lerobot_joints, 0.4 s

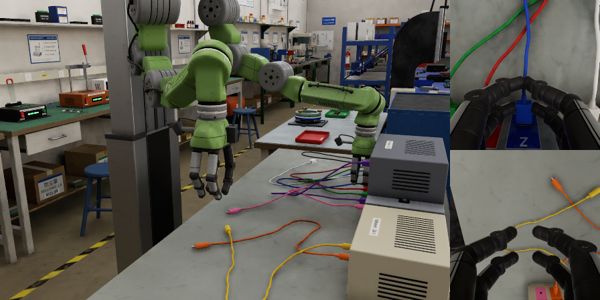R joints 41 -31 84 58 56 -143 -75, 359 -439 191, 0 0 -100, 0 100 0, 18, tips 18 -17 147, 18 17 147, -18 17 147, -18 -17 147. L joints -4 17 41 25 33 -103 -55, 584 156 48, -3 -1 -100, 1 100 -1, 0, tips 18 3 146, 18 -6 145, -18 -17 146, -18 15 146. Torso joints 801. Base. Camera 723 -1170 487, -40 88 -25, 91 41 -2
{"right_j1.pos": 40.7, "right_j2.pos": -31.3, "right_j3.pos": 84.0, "right_j4.pos": 57.6, "right_j5.pos": 55.6, "right_j6.pos": -142.5, "right_j7.pos": -75.1, "right_grip.pos": 14, "right_thumb_x.pos": 18.3, "right_thumb_y.pos": -16.8, "right_thumb_z.pos": 146.7, "right_index_x.pos": 18.4, "right_index_y.pos": 17.1, "right_index_z.pos": 146.6, "right_middle_x.pos": -18.4, "right_middle_y.pos": 17.0, "right_middle_z.pos": 146.8, "right_ring_x.pos": -18.4, "right_ring_y.pos": -16.7, "right_ring_z.pos": 146.7, "left_j1.pos": -4.3, "left_j2.pos": 17.4, "left_j3.pos": 41.2, "left_j4.pos": 24.9, "left_j5.pos": 32.6, "left_j6.pos": -102.6, "left_j7.pos": -54.6, "left_grip.pos": 0, "left_thumb_x.pos": 18.3, "left_thumb_y.pos": 2.5, "left_thumb_z.pos": 145.9, "left_index_x.pos": 18.4, "left_index_y.pos": -6.4, "left_index_z.pos": 145.5, "left_middle_x.pos": -18.4, "left_middle_y.pos": -16.5, "left_middle_z.pos": 145.9, "left_ring_x.pos": -18.4, "left_ring_y.pos": 14.5, "left_ring_z.pos": 145.8, "t1.pos": 801.2, "forward.pos": 0.0, "left.pos": 0.0, "turn_left.pos": 0.0}

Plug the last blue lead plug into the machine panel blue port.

{"right_j1.pos": 40.5, "right_j2.pos": -30.9, "right_j3.pos": 83.9, "right_j4.pos": 57.3, "right_j5.pos": 55.5, "right_j6.pos": -142.4, "right_j7.pos": -75.0, "right_grip.pos": 14, "right_thumb_x.pos": 18.7, "right_thumb_y.pos": -17.4, "right_thumb_z.pos": 147.1, "right_index_x.pos": 18.4, "right_index_y.pos": 17.7, "right_index_z.pos": 146.8, "right_middle_x.pos": -18.4, "right_middle_y.pos": 16.7, "right_middle_z.pos": 146.7, "right_ring_x.pos": -18.4, "right_ring_y.pos": -16.6, "right_ring_z.pos": 146.7, "left_j1.pos": -4.2, "left_j2.pos": 22.1, "left_j3.pos": 37.5, "left_j4.pos": 22.9, "left_j5.pos": 31.9, "left_j6.pos": -100.7, "left_j7.pos": -55.4, "left_grip.pos": 0, "left_thumb_x.pos": 18.4, "left_thumb_y.pos": -27.0, "left_thumb_z.pos": 124.7, "left_index_x.pos": 18.4, "left_index_y.pos": 33.1, "left_index_z.pos": 115.4, "left_middle_x.pos": -18.4, "left_middle_y.pos": 25.9, "left_middle_z.pos": 118.3, "left_ring_x.pos": -18.4, "left_ring_y.pos": -27.2, "left_ring_z.pos": 117.4, "t1.pos": 801.1, "forward.pos": 0.3, "left.pos": 0.0, "turn_left.pos": 0.0}
